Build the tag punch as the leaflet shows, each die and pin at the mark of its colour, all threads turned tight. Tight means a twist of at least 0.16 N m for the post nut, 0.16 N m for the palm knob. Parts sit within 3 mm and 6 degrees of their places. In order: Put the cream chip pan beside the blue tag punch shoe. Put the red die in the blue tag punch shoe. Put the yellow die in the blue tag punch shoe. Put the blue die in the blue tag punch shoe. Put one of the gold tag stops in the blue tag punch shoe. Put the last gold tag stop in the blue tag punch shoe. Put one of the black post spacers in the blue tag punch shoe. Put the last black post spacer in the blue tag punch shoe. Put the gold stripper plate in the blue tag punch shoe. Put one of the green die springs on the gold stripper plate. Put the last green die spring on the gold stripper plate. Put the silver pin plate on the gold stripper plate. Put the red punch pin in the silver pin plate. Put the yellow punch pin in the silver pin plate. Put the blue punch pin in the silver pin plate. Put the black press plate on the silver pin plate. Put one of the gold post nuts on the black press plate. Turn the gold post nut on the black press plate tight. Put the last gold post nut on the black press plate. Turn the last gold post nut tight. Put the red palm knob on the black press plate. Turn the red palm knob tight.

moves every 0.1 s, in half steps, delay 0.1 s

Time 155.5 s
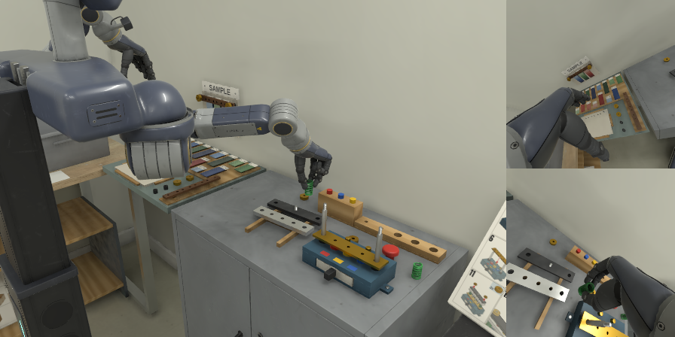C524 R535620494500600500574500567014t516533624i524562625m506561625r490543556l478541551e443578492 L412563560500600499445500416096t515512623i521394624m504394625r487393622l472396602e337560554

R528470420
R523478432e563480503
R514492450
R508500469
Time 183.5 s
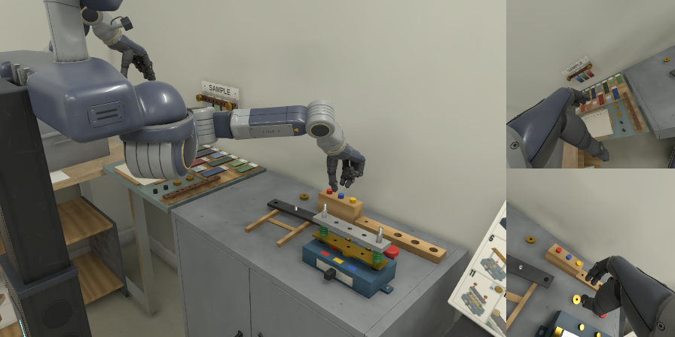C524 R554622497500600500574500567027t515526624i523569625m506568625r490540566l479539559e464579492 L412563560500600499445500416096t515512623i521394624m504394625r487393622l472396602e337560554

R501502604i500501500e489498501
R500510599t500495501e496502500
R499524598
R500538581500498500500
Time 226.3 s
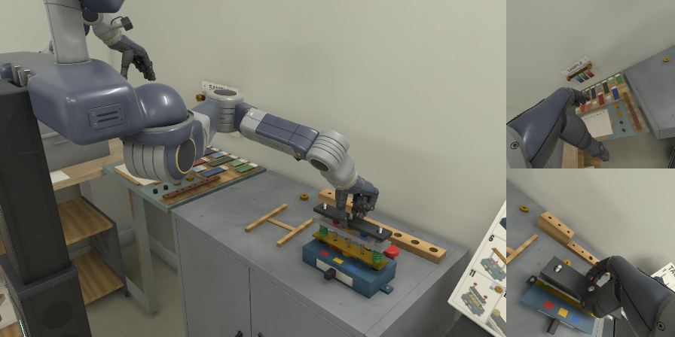C524 R555628461502600500575498567034t514521624i523570625m506570625r489543556l478542551e480569490 L412563560500600499445500416096t515512623i521394624m504394625r487393622l472396602e338560554

R499504498
hold
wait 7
R500500496t502519496i499490498m500491498
Rt500501500i500499500m500499500
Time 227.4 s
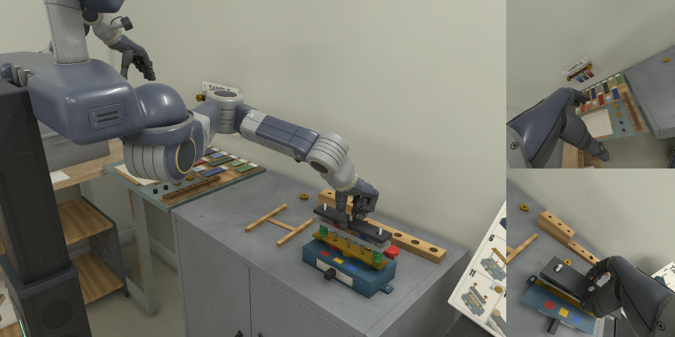C524 R555629461502600500575498567034t514521624i523570625m506570625r489543556l478542551e480569490 L412563560500600499445500416096t515512623i521394624m504394625r487393622l472396602e338560554

Rt500498500i500502500m500501500
Rt500498500i500503500m500503500
Rt500497500i500504500m500504500
Rt500495500i500506500m500506500r500499502l500499501
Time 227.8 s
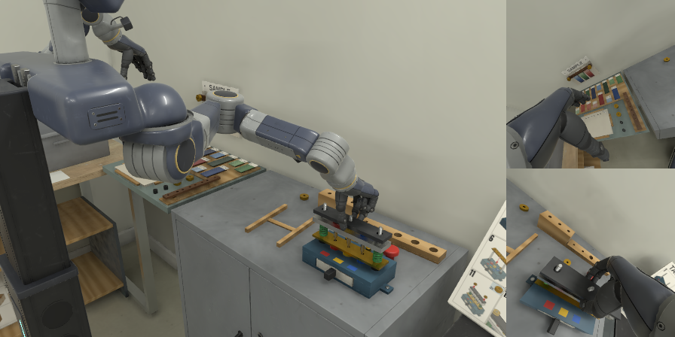C524 R555629461502600500575498567039t514519624i524572626m506572626r489543556l478542551e480569490 L412563560500600499445500416096t515512623i521394624m504394625r487393622l472396602e338560554

R499500498t501496500i500504500m500504500r501496503l501497503
Rt501499500r500499505l501498505
Rr500499504
Rr500500507
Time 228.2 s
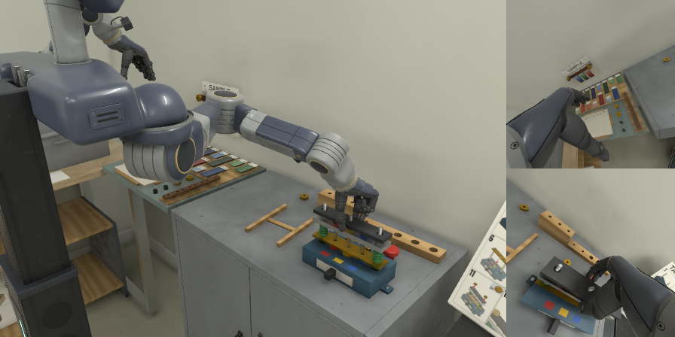C524 R555629461502600500575498567048t515515624i524577626m506577626r490540559l478539553e480569490 L412563560500600499445500416096t515512623i521394624m504394625r487393622l472396602e338560554

Rt500501500r500499505l500501503
hold
Rr500500502l500500502
hold
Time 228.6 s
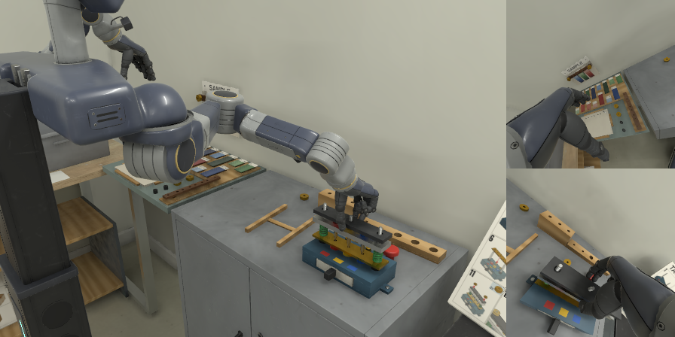C524 R555629461502600500575498567047t515516625i524577626m506577626r490540565l478540557e480570490 L412563560500600499445500416096t515512623i521394624m504394625r487393622l472396602e338560554

Rl500500501
R501488497l501500501e503484501
R500466496
R496456514500498500500t500504499i500498499m500498499l501499501
R490462546500492500500t501512498i500494499m500494498r500500498l500500499
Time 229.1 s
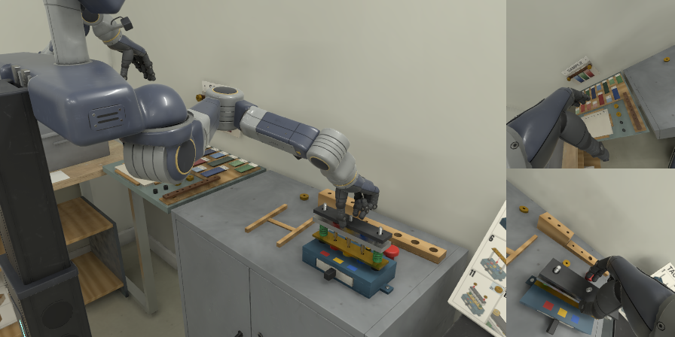C524 R555626461502600500575498567047t515516625i524577626m506577626r490540566l479540559e480567490 L412564560500600499445500416096t515512623i521394624m504394625r487393622l472396602e338560554

R486474573500488500500t500505499i500497499m500497499r500500499l500499500
R483488588500486500500t500498500i500500501m500500501r499500500e451494510
R482496595501484502500t500494501i500502501m500502501r500500501l500500501e453494509
R483498597501484502500t500496501e458498506
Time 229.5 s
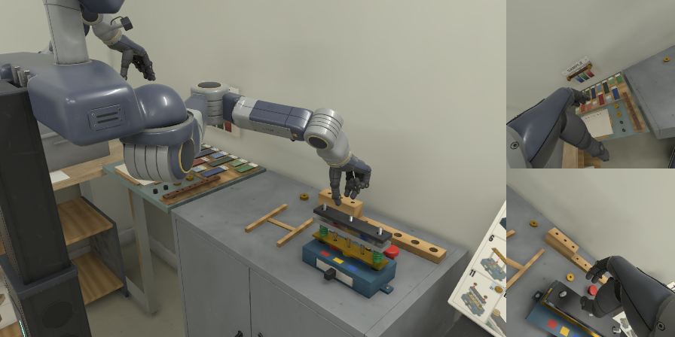C524 R553620473502600500570499571035t515524623i524573625m506573624r490540565l479539559e471564492 L412563560500600499445500416096t515512623i521394624m504394625r487393622l472396602e338560554

R484500594500484500500e462504504
R484500594502484499500e463500504
R482500595502484499500e471498502
R482498595500484500500
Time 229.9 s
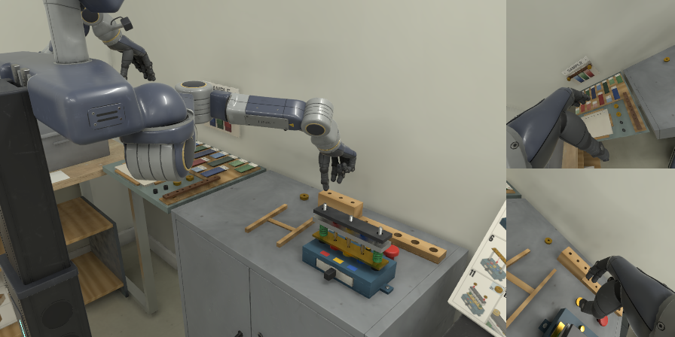C524 R548620498501600500559499581042t515518624i524575626m506575625r490540566l478539560e462564493 L412564560500600499445500416096t515512623i521394624m504394625r487393622l472396602e338560554

R482498595501484502500
R484500594501484502500
R484500594502484499500e496504500
R482502593502484499500e500502500
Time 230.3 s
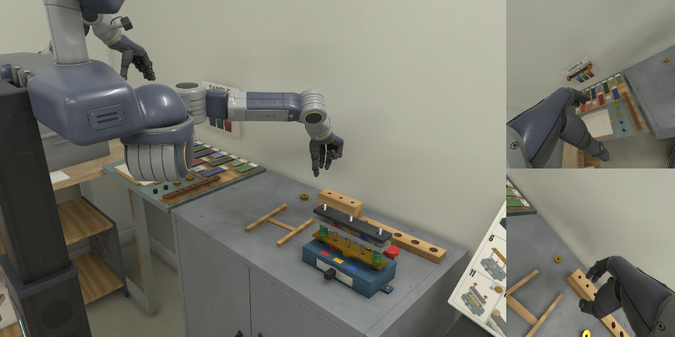C524 R544620520500600500549500587042t515518624i524575626m506575625r490540566l478539560e459565494 L412563560500600499445500416096t515512623i521394624m504394625r487393622l472396602e338560554

R482506593501484502500e511508499
R483514593501486502500e522514499
R486530584502486499500e524520499
R490552571502486499500
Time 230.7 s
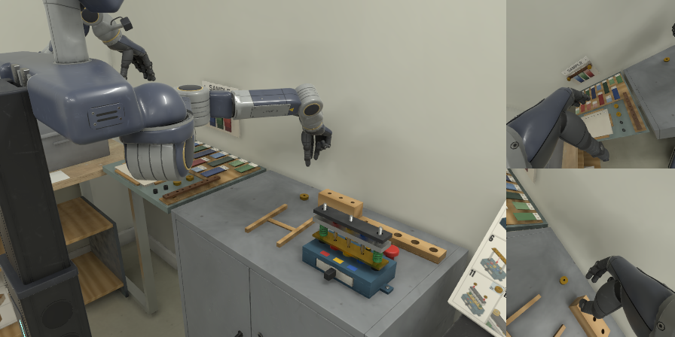C524 R540622542499600500538501593042t515518624i524575626m506575625r490540566l478539560e461567494 L412564560500600499445500416096t515512623i521394624m504394625r487393622l472396602e338560554

R493574547502488499500
R497590520
R499590503e517546493
R500580496e514538493
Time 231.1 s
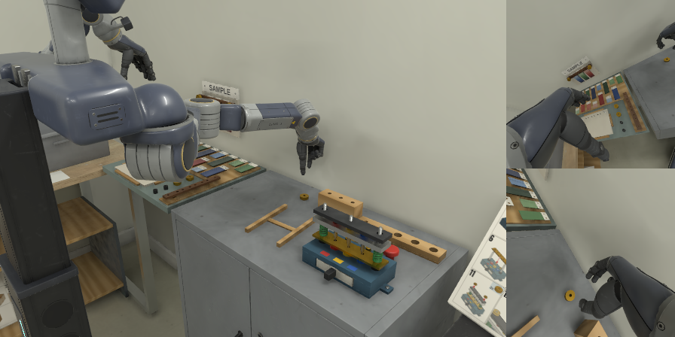C524 R538637554500600500530500595042t515518624i524575626m506575625r490540566l478539560e466576493 L412563560500600499445500416096t515512623i521394624m504394625r487393622l472396602e338560554

R500562496e515528494
R500544496e513522495
R500522496e507518496
R500508496e504508498
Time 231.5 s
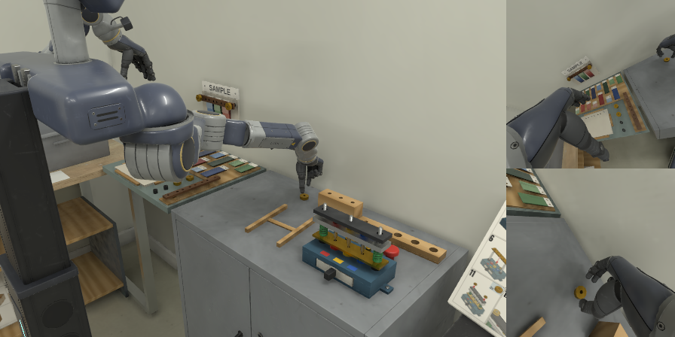C524 R538652554500600500530500595042t515518624i524575626m506575625r490540566l478539560e469582491 L412563560500600499445500416096t515512623i521394624m504394625r487393622l472396602e338560554

hold
hold
hold
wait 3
R501504497
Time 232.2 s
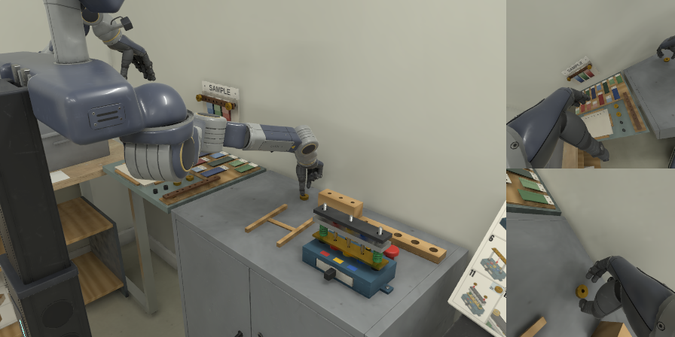C524 R539653554500600500530500595042t515518624i524575626m506575625r490540566l478539560e469583491 L412563560500600499445500416096t515512623i521394624m504394625r487393622l472396602e338560554

R501510497
R500516496498500501500
R498520496
R498518496
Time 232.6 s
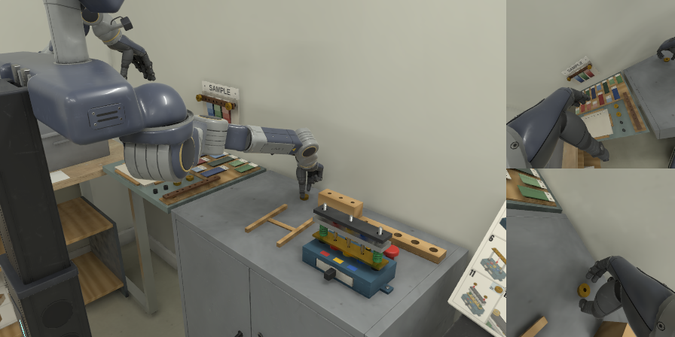C524 R539656554500600499530501595042t515518624i524575626m506575625r490540566l478539560e470584491 L412563560500600499445500416096t515512623i521394624m504394625r487393622l472396602e338560554

R499514498
R499510498
R500506496
hold
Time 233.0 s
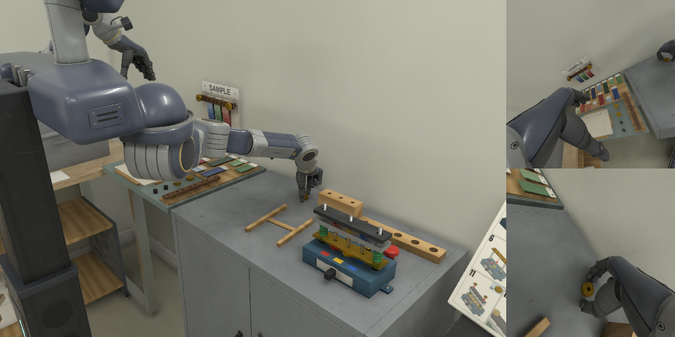C524 R538659554500600499530501595042t515518624i524575626m506575625r490540566l478539560e471586490 L412563560500600499445500416096t515512623i521394624m504394625r487393622l472396602e338560554

hold
Rt500505500i500494500m500496500
Rm500495500
Rt500505500i500494500m500495500
Rt500504500i500493500m500495500
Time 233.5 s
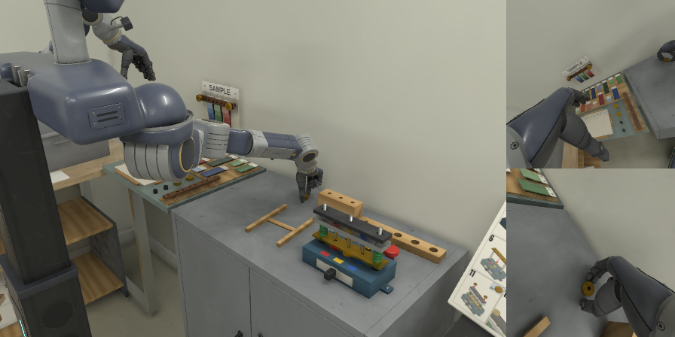C524 R539660554500600499530501595035t515522624i524571626m506572625r490540566l478539560e471586490 L412563560500600499445500416096t515512623i521394624m504394625r487393622l472396602e338560554

Rt500504500i500493500m500495500
Rt500504500i500493500m500495500
Rt500504500i500493499m500495500
Rt500499500i500499499m500495500
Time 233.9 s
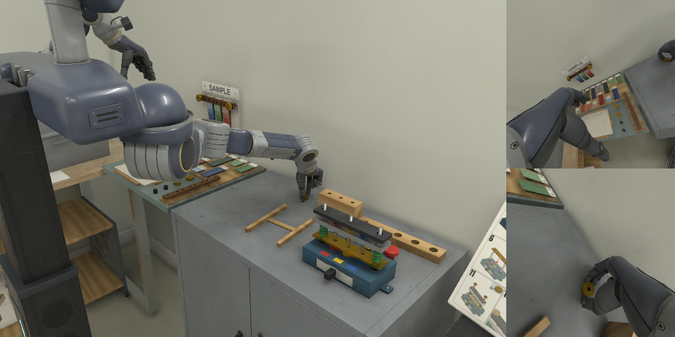C524 R539660554500600499530501595025t515526624i524564626m506566625r490540566l478539560e471586490 L412563560500600499445500416096t515512623i521394624m504394625r487393622l472396602e338560554

Rt500502499i500497499m500499499
Rt501509498i499495499m500498499r500500499l501500499
Rt501516496i499492498m500496498r500500497l501500497
Rt501514497
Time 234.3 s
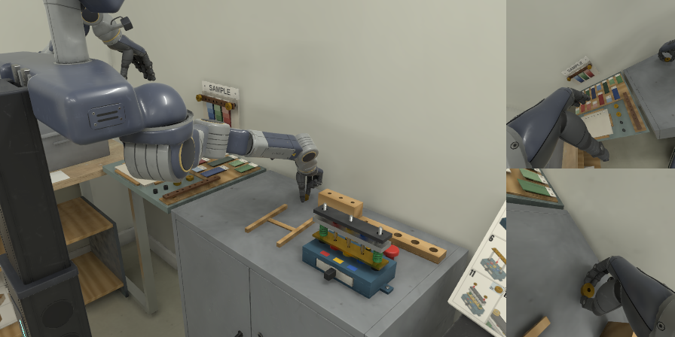C524 R539660554500600499530501595024t515525624i524562625m506564625r490540566l478539560e471586490 L412563560500600499445500416096t515512623i521394624m504394625r487393622l472396602e338560554

Rt501513497m500494498r500500497
Rr500500497l501500498
Rt502514497l501500498
Rr500500497l500500498
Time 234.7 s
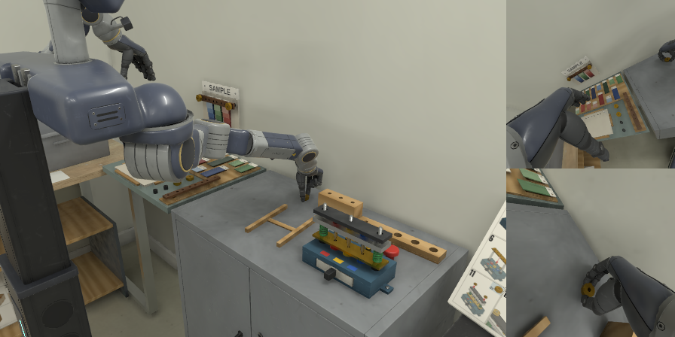C524 R539660554500600499530501595021t515527624i525561626m506564625r490540562l479539556e471586490 L412563560500600499445500416096t515512623i521394624m504394625r487393622l472396602e338560554

Ri498493498r500500497l500500498
R498496496l500500498
R499480494r500501497l500501498
R501460488501496502500
R500446470500488500500
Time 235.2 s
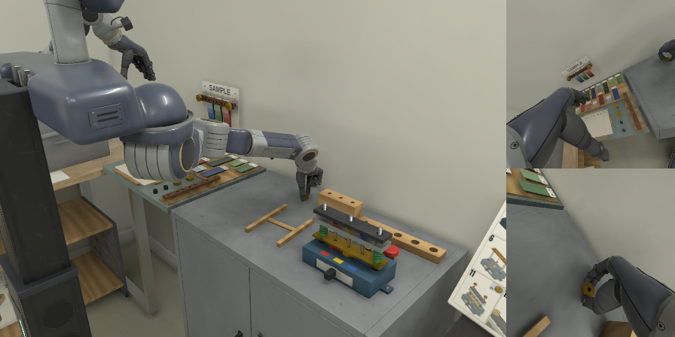C524 R539658553500600499530501595021t515527624i524561626m506564625r490540559l479540553e470586490 L412564560500600499445499416096t515512623i521394624m504394625r487393622l472396602e338560554

R502440447500482500500r499501499l500501499e491464509
R502440427500476500500e497460508
R503446415500474500500t502516495i498490497m499492497r500501499l500501499e503468505
R503454408500474500500t502517495r500501499e508476503
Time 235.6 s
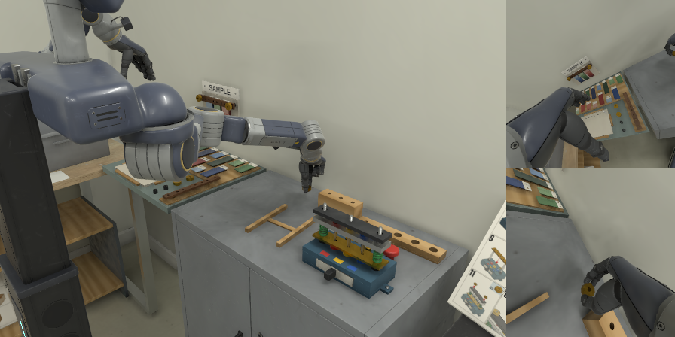C524 R539646543500600500518500598021t515527624i524561626m506564625r490541557l478541552e467578492 L412563560500600499445499416096t515512623i521394624m504394625r487393622l472396602e338560554

R504458405499474503500e518476500
R503460403499474503500r500502499
R503460403498474501500
R503460403498474501500
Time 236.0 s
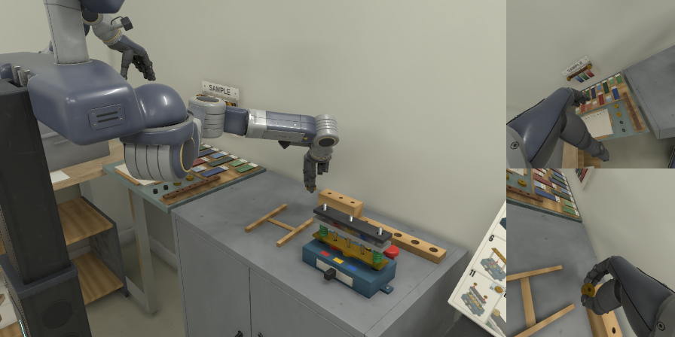C524 R540636523500600500498500600020t515527624i524561626m505564625r490542556l478542551e469573492 L412563560500600499445499416096t515512623i521394624m504394625r487393622l472396602e338560554

R503460403498474501500e541482492
R505460402498474501500
R505460402501472502500
R505462402499472503500e552468484 Le501500502
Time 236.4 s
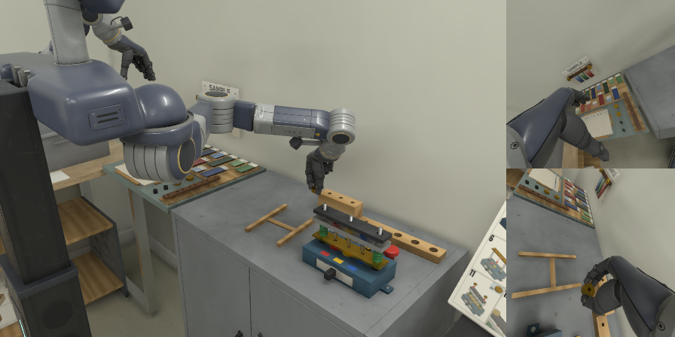C524 R540629505500600500481500598020t515527624i524561626m505564625r490543556l478542551e476570491 L412564560500600499445499416096t515512623i521394624m504394625r487393622l472396602e338560554

R505464402498474501500e552440479
R503470412498478501500e549440477
R502478427498482501500e540450477
R502488447498486501500e531468481
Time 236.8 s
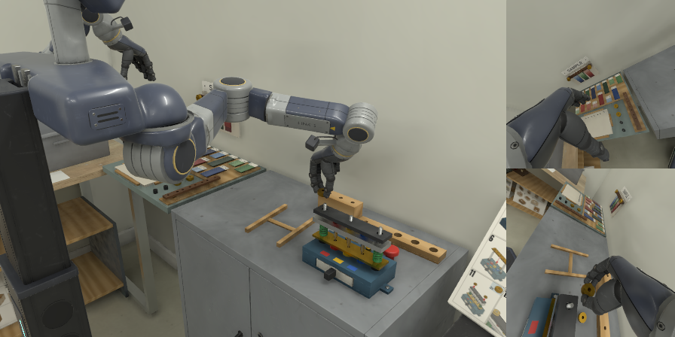C524 R541620483500600500460500592020t515527624i524561626m505564625r490543556l478542551e487560487 L412564560500600499445499416096t515512623i521394624m504394625r487393622l472396602e338560554

R501500463498492501500e520484487
R501502481
hold
hold
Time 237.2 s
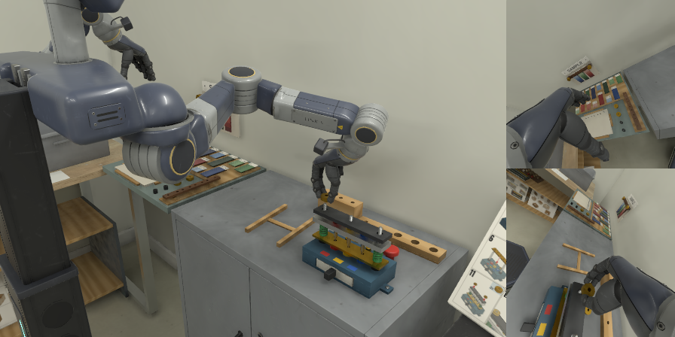C524 R542619475500600500454500589020t515527624i524561626m505564625r490543556l478542551e491555484 L412564560500600499445500416096t515512623i521394624m504394625r487393622l472396602e338560554

hold
hold
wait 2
R498502496
R495506496503498501500e502498499
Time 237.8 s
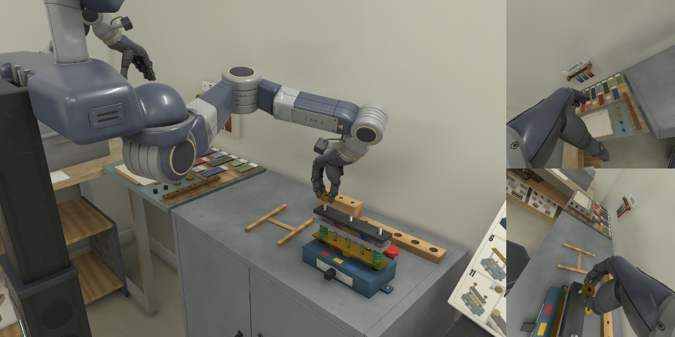C524 R542619475500600499454501589020t515527624i524561626m505564625r490543556l478542551e491555484 L412563560500600499445500416096t515512623i521394624m504394625r487393622l472396602e338560554

R494508497e503490496
R498510496e503490496
R498510496e503492496
R499508498e503490496
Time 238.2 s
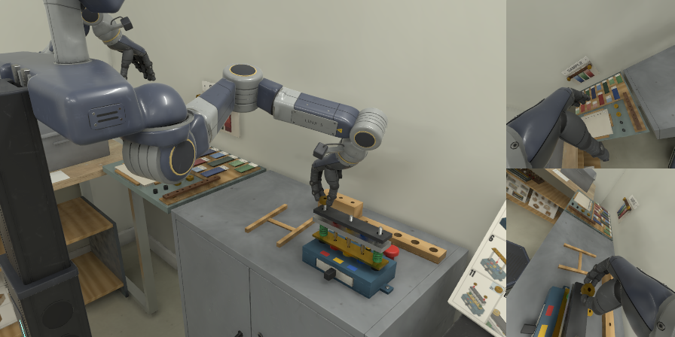C524 R541621475500600500453500588020t515527624i524561626m505564625r490543556l478542551e492554484 L412563560500600499445500416096t515512623i521394624m504394625r487393622l472396602e338560554

R499510498e503490496
R500510496e503490496
R500506496e503492496
R499502498e503492496
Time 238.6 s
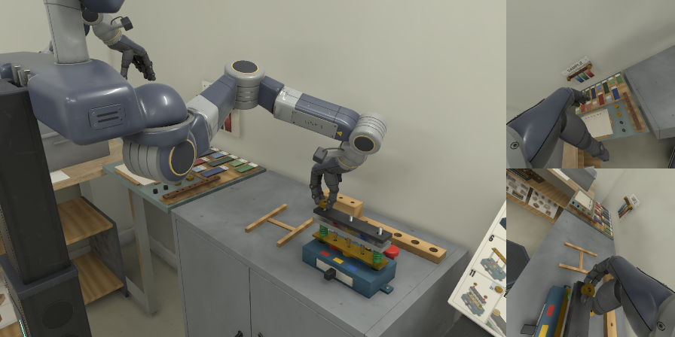C524 R541623475500600500453500588020t515527624i524561626m505564625r490543556l478542551e492551483 L412563560500600499445500416096t515512623i521394624m504394625r487393622l472396602e338560554

R499502498
hold
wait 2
R500502496500506500500
R500502496500534500500t501517495i499491497
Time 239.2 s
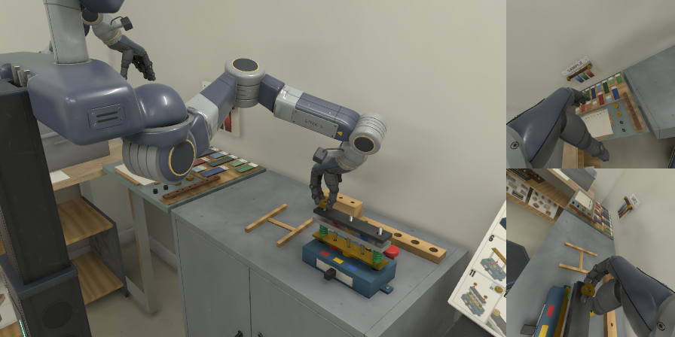C524 R541623475499600500453500588020t515527624i524561626m505564625r490543556l478542551e493550482 L412563560500600499445500416096t515512623i521394624m504394625r487393622l472396602e338560554

R499502498499564498500e470482511
R499502498499578498500
R500502496500574500500t501513497i499493498m500494498
R500502496500546500500t501504499i499498499m500498499e472488508
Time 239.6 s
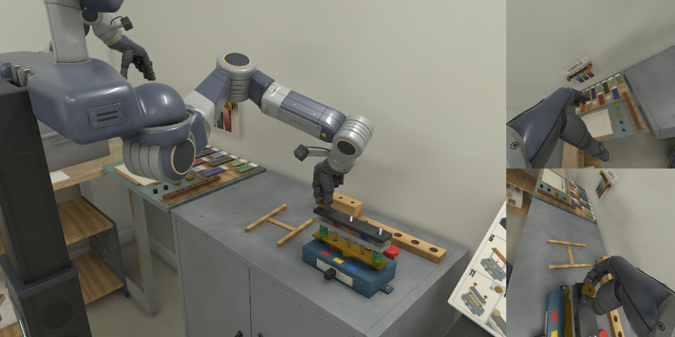C524 R541623475500600500492500600020t514527624i524560626m506564625r490543556l478542551e487547484 L412563560500600499445500416096t515512623i521394624m504394625r487393622l472396602e338560554

Rt501499500i500501500m500501500
R502502495500504500500t502498500i500503500m500502500
Rt501497500i500504500m500503500
R500500496t501496500i500504500m500503500
